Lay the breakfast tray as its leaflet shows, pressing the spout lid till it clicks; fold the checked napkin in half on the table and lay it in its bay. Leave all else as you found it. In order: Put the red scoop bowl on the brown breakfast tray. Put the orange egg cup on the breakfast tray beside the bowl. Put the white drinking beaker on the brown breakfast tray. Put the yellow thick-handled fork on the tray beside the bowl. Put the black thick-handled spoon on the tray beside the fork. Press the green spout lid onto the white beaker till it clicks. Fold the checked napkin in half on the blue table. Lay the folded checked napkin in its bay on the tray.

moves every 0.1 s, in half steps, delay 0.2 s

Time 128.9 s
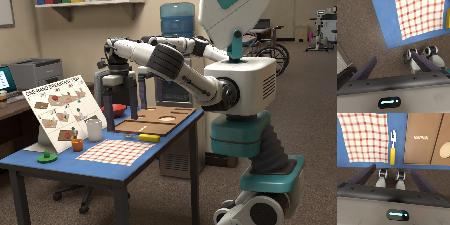C515 R480600652500600500548500588128e536544701 L459595565500600501548499588128e499534502

hold
R500496500 L500496500
R500486500e500486500 L500486500e500486500
R500474500e500472500 L500472500e500472500
R500462500e500462500 L500462500e500462500
R500454500e499458498 L500454500e501458502
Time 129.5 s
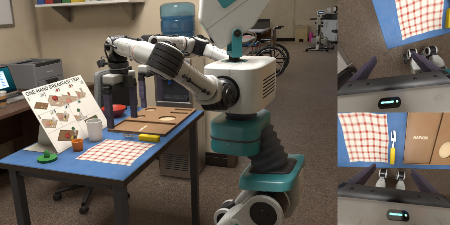C515 R480598652500600500548500588128e536543701 L458593565500600501548499588128e499533502

R500450500e501456497 L500450500e501456502
R500454500e499458498 L500456500e501458502
R500460500e500460500 L500460500e500460500
R500462500e500460500 L500460500e500460500
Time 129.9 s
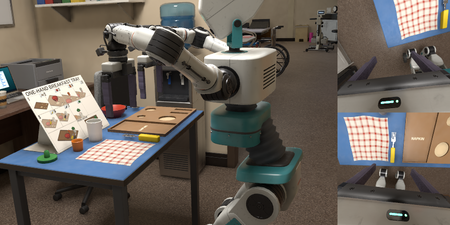C515 R480588652500600500548500588128e536534700 L459583565500600501548499588128e499524502

R500460500e500460500 L500460500e500460500
R500460500e500460500 L500462500e500460500
R500462500e500462500 L500462500e500460500
R500464500e500462500 L500462500e500462500
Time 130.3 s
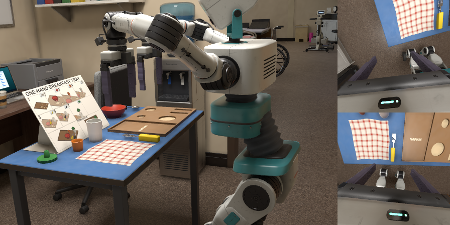C515 R480579652500600500548500588128e536525700 L459574565500600501548499588128e499515502

R500464500e500464500 L500464500e500464500
R500464500e500464500 L500466500e500464500
R500464500e500464500 L500466500e500464500
R500466500e500464500 L500464500e499464498
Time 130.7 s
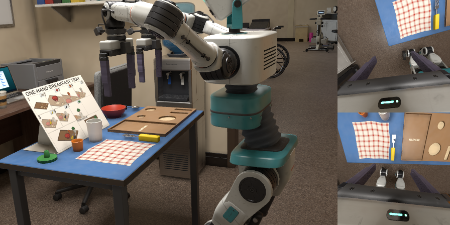C515 R480571652500600500548500588128e536516700 L459565565500600501548499588128e500506502

R500472500e499466503 L500470500e497466499
R500484500e499476503 L500484500e497476497
hold
hold
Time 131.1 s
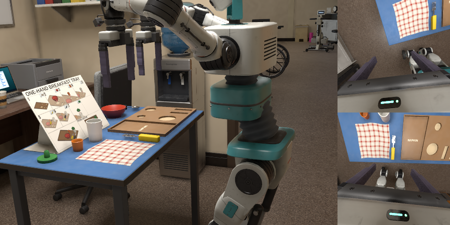C515 R480564652500600500548500588128e536508701 L459558565500600501548499588128e499498502

hold
hold
hold
B503500503
B514500513
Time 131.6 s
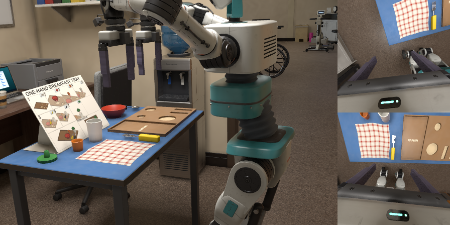C515 R480564652500600500548500588128e536507701 L459559565500600501548499588128e499497502

B529501527
R494502501 B543502541
L496504500 B552502549
B555502553
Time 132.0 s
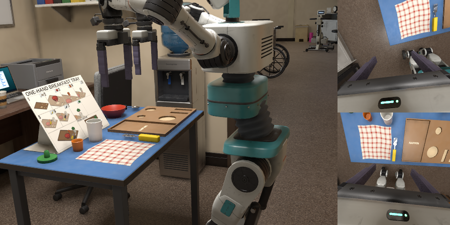C515 R473563650499600500544500590128e527507702 L456558563500600501544500590128e498497502

B553502551
B546502544
B535502533
B520501519
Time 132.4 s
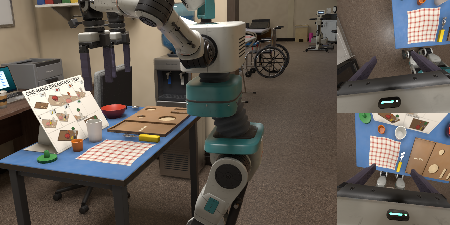C515 R445564643500600500530500595128e491507702 L441559554500600501530499596128e494498500

B505500510
L503496501 B498500515
L503496501 B498500526
L499500498 B500500529
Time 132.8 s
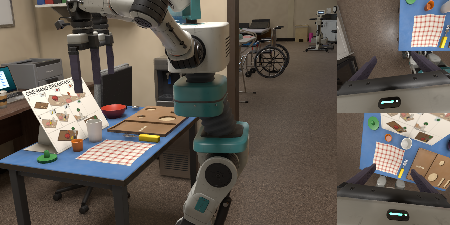C515 R433564638500600500523500597128e474507700 L436559549501600501523499597128e492497499

B500500519
hold
hold
hold
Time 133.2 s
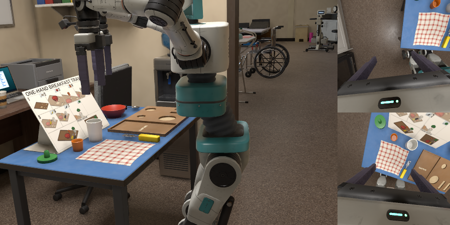C515 R433564630500600500516500599128e469507695 L442559541500600501516499599128e501497495

hold
hold
hold
R498510520502498499496
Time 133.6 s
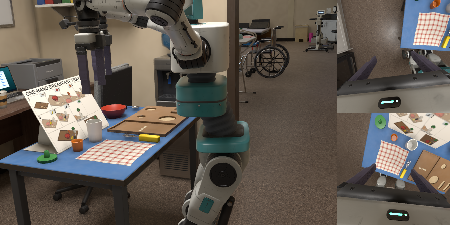C515 R433564630500600500516500599128e470507695 L442558541500600501516499599128e501497495

R495520544502496499487
R492530569504496498500
R490536585506494499478
R489540592506492499500
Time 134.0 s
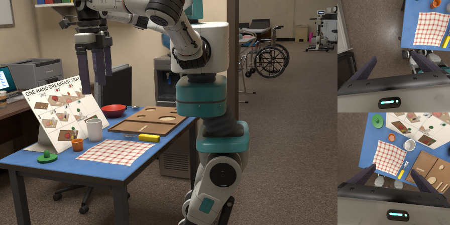C515 R432567636500600501514499599121e470508699 L442558541500600501516499599128e501497495

R490540593506492499492e522516562
R490542595506492499500
R490540593506494499491
R490542593506494499500
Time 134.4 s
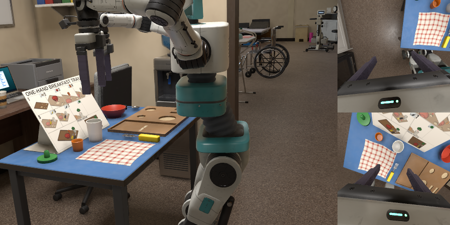C515 R430575657500600506508494599098e473513712 L442558541500600501516499599128e501497495

R488542594506492499491
R488542594506492499500e528518545
R488540594506492499491e528516540
R490540593506492499500e526518537
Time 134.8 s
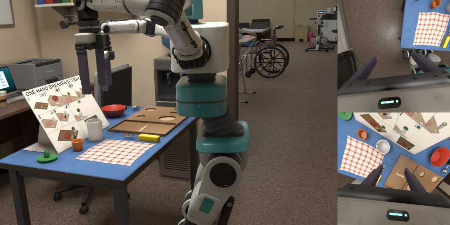C515 R428585678500600510503490600080e479519724 L442558541500600501516499599128e501497495

R490542593507494501492
R489540596507494501500
R488540594507492501491
R488540594507492501500
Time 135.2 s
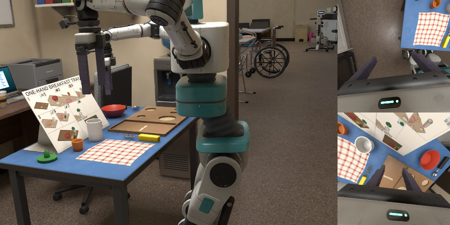C515 R425594699499599514497486599063e485523733 L442558541500600501516499599128e501497495

R490542593507492501491e523516523
R488542594507494501500e521514519
R488542594507494501492e518518516
R488542590506492499500e516516513
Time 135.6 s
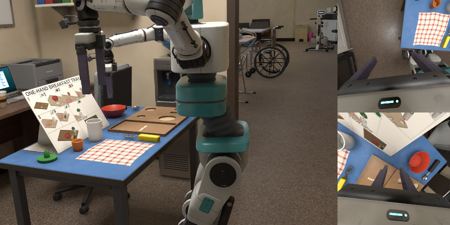C515 R423603720498598519491481598045e491528739 L442558541500600501516499599128e501497495

R489540583504494500500
R492538558503496503500
R496532532
R499518513503498501500
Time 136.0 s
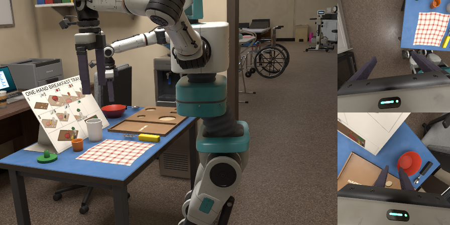C515 R421612739497598522487478597037e494531741 L442558541500600501516499599128e501497495

R499506503
hold
hold
R500516504
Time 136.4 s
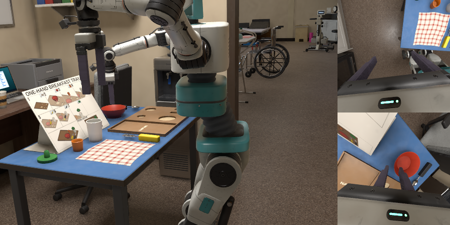C515 R420616741496597523486477596037e494534742 L442558541500600501516499599128e501497495

R498534512
R499546518
R497550519
R498552516
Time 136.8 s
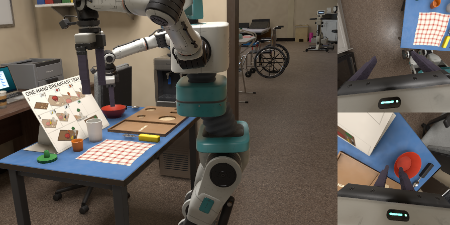C515 R420621743496597523486477596037e494535742 L442558541500600501516499599128e501497495

R498548512
R499538509
R499526507
R499514503
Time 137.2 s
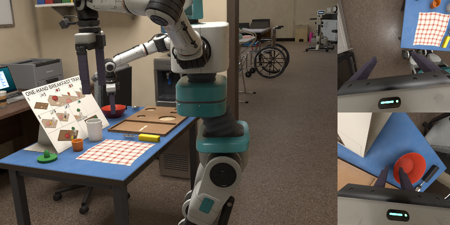C515 R420632746497597523486477596037e493541740 L442558541500600501516499599128e501497495

hold
hold
R500500500500500500463
hold
hold
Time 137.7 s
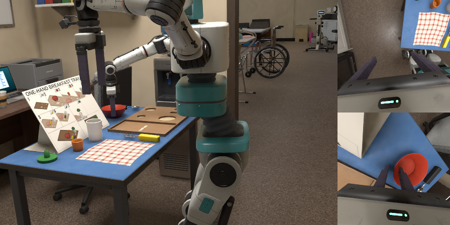C515 R420634747496597523486476596037e492543740 L442558541500600501516499599128e501497495

hold
hold
hold
R500498500
R500488500e498490501
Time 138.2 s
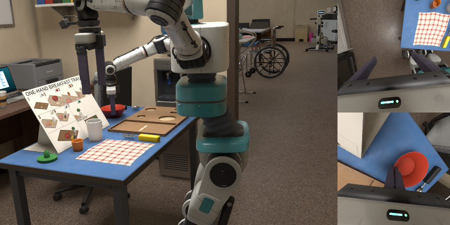C515 R420634747496597523486476596003e492543740 L442558541500600501516499599128e501497495

R500478500e503482503
R500470500
R500466500
R500470500
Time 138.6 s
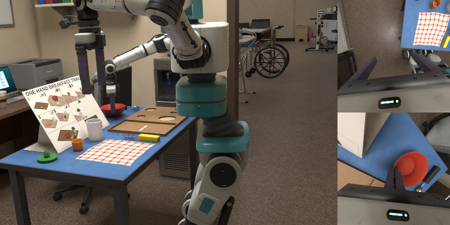C515 R420632747496597523485477596003e492541740 L442558541500600501516499599128e501497495

R498476501
hold
R500496500
hold
